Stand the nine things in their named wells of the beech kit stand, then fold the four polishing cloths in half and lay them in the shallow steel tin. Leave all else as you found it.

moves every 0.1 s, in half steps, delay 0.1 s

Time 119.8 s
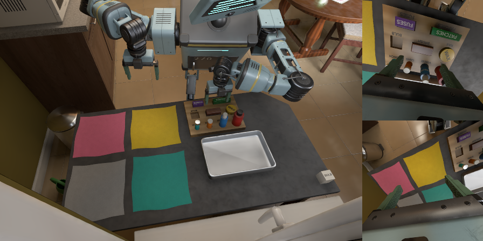C555 R458655418500600500600500496110e409605476 L545697419501600499599499516094e618654402

L562488443496500499500
L565498438e571492521
L566500436496500499496
L566500436496500499500
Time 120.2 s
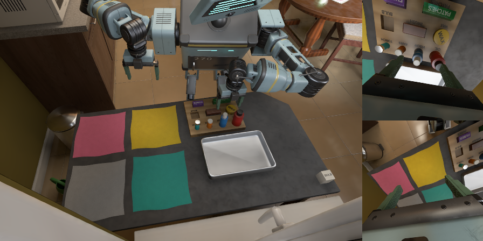C555 R458655418500600500600500496110e409605476 L558693406501600497599500516094e632651405

L567500438496500499500
L567500438496500499500
L567500438496500499500
L567500440496500501497
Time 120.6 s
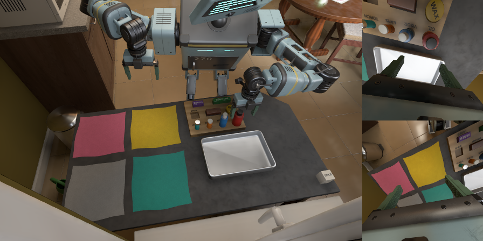C555 R458655418500600500600500496110e409605476 L573693393501600494599500516090e645652411

L568502442496500501500
L570502443496500499497e540494529
L573504444495498497500
L573506444493498498497
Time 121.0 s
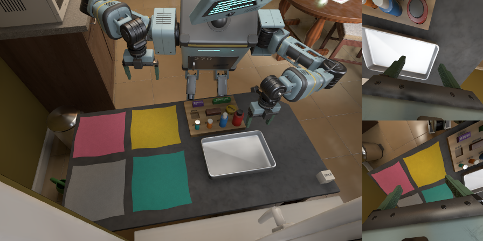C555 R458655418500600500600500496110e409605476 L588694380501600492599500516084e655652417

L573508446
L576508450496498499497
L576510450494498500500
L576512452493498498497
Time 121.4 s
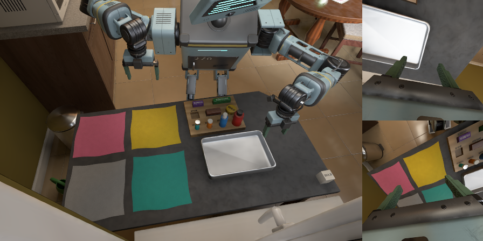C555 R458655418500600500600500496110e409605476 L604695369502599489599500517078e661652423

L576510452493498498500e517496516
L576510452496498499497e514498515
L576510452496498499500e511498512
L576512452495500497497
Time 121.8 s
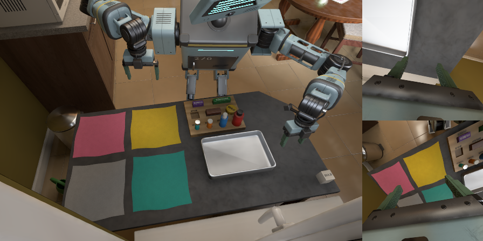C555 R458655418500600500600500496110e409604476 L620698358502599485598500518072e665652427

L576510450493500498500
L576508452493498498497
L576510452495498497500
L576512452495498497500
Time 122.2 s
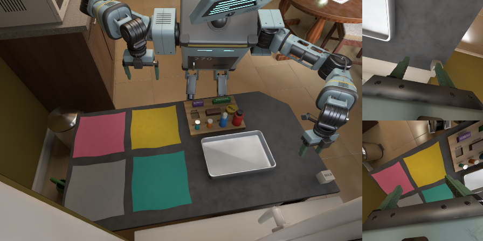C555 R458655418500600500600500496110e409605476 L637700348504598482598500519066e667653428

L576514452493498498500
L571522453
L559528456
L541530467498500499500e481504480
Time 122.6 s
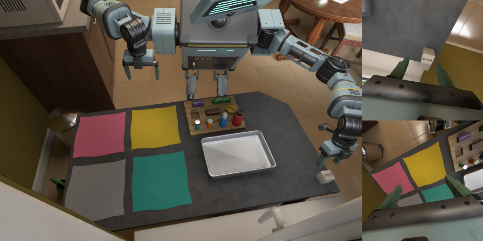C555 R458655418500600500600500496110e409605476 L653704338504598479598500520066e664654426

L525528477
L512516489
hold
hold
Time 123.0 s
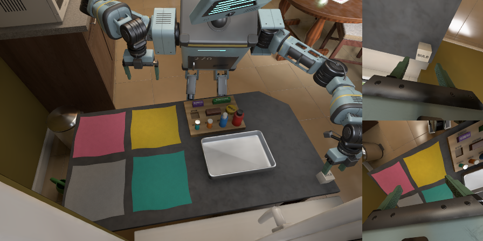C555 R458655418500600500600500496110e409604476 L657709334505597478598500520066e661656423

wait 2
L500510498
L500520498
L499534496
L501542496
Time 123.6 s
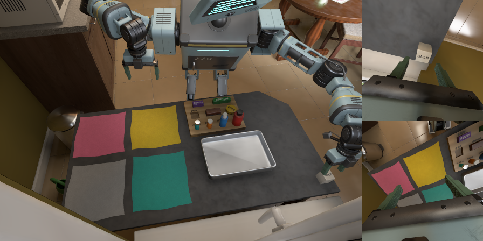C555 R458655418500600500600500496110e409605476 L657711333505597478598500520066e660657423

L501548496
L501546498
L501536498
L500524498500502500500
